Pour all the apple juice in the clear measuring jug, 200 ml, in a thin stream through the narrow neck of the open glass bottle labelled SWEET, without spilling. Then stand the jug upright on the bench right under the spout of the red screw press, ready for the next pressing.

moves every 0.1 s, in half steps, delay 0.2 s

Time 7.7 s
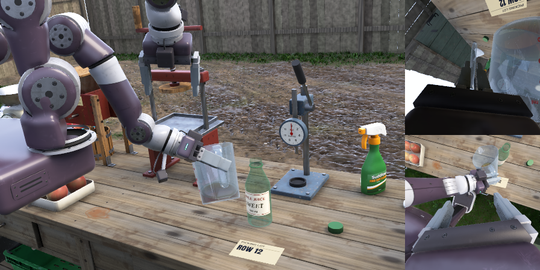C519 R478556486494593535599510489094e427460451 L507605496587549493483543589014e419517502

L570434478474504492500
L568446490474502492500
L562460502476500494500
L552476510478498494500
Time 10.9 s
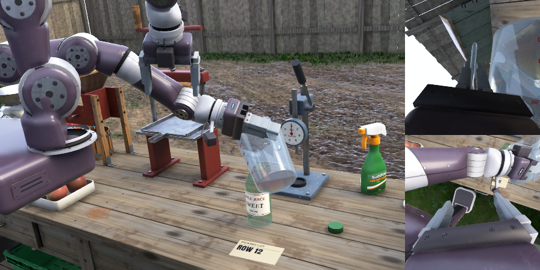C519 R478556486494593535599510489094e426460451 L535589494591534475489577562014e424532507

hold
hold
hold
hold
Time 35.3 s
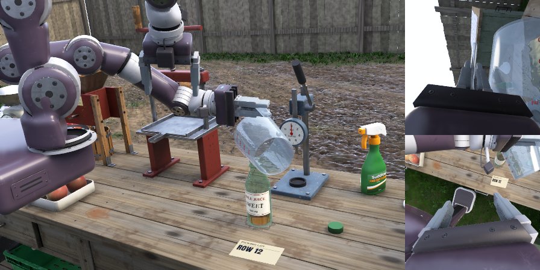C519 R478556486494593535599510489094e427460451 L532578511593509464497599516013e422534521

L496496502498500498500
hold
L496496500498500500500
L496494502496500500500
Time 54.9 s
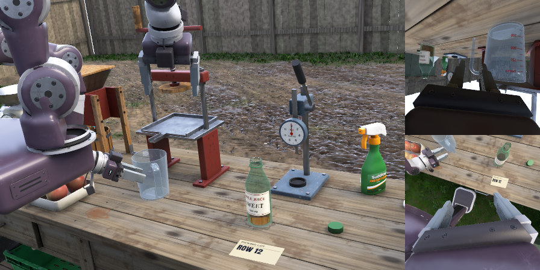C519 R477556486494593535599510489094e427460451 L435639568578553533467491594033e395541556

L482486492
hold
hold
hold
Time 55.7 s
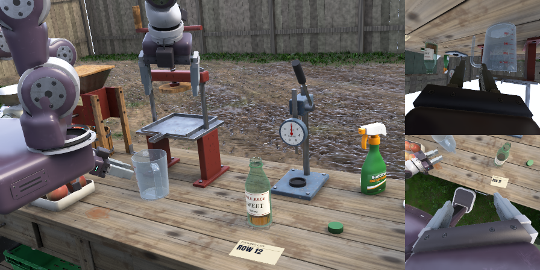C519 R478556486494593535599510489094e427460451 L428635565578553533467491594033e392537558

hold
hold
hold
hold
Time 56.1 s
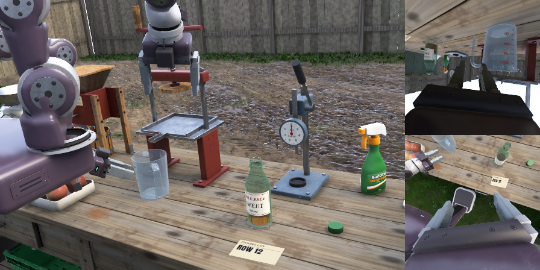C519 R478556486494593535599510489094e427460451 L429635565578553533467491594033e392537558

hold
hold
hold
L498498500500500500540
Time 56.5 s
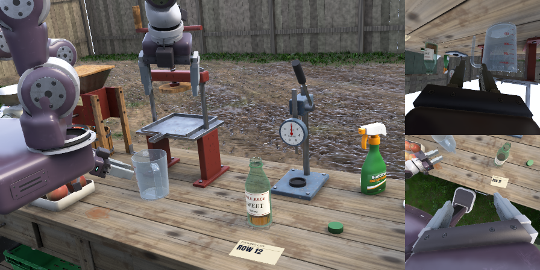C519 R477556486494593535599510489094e427460451 L429635565578553533467491594033e392537558

L498498500500500500540
L498498500500500500540
L498498498500500500524
hold
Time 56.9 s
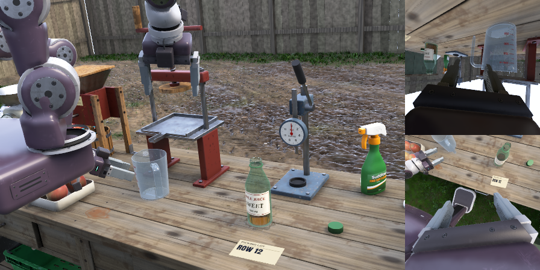C519 R478556486494593535599510489094e427460451 L428635566578553533467491594073e392537558

hold
hold
hold
hold
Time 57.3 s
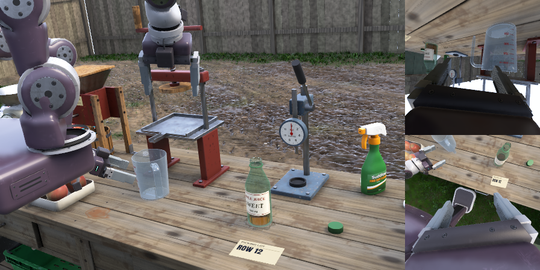C519 R478556486494593535599510489094e427460451 L428635565578553532467491594094e392537558

hold
hold
hold
hold
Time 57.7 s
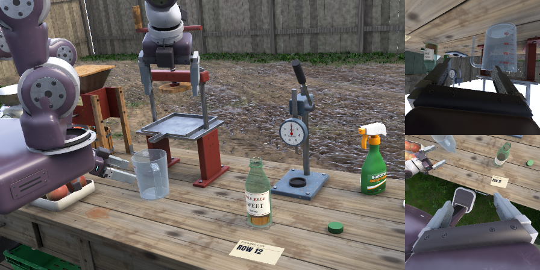C519 R477556486494593535599510489094e427460451 L428635565578553532467491594094e392537558

hold
hold
hold
hold
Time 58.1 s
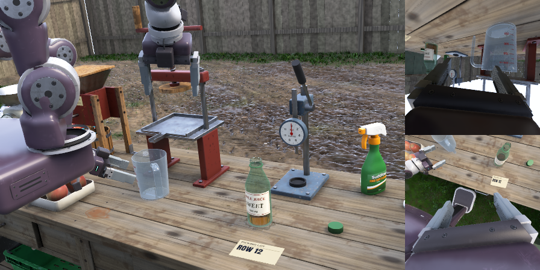C519 R477556486494593535599510489094e427460451 L428635565578553532467491594094e392537558

hold
hold
hold
hold
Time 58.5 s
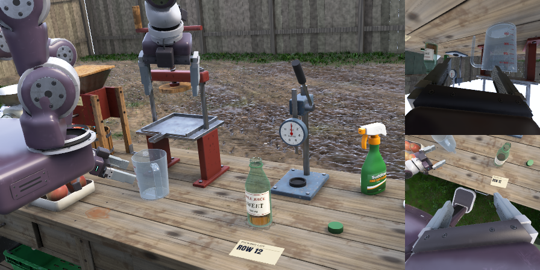C519 R477556486494593535599510489094e427460451 L428635565578553532467491594094e392537558

hold
hold
hold
hold
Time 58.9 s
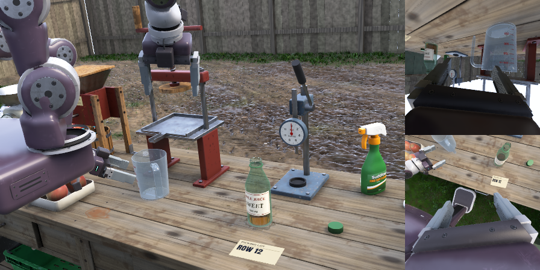C519 R477556486494593535599510489094e427460451 L428635565578553532467491594094e392537558

hold
hold
hold
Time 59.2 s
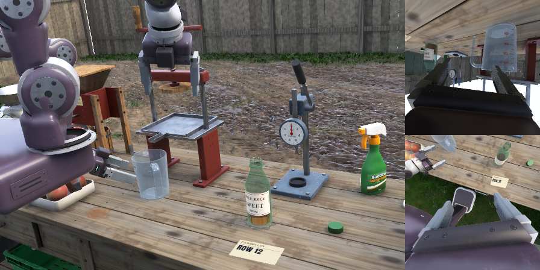C519 R477556486494593535599510489094e427460451 L428635565578553532467491594094e392537558

hold
hold
hold
hold
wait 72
done
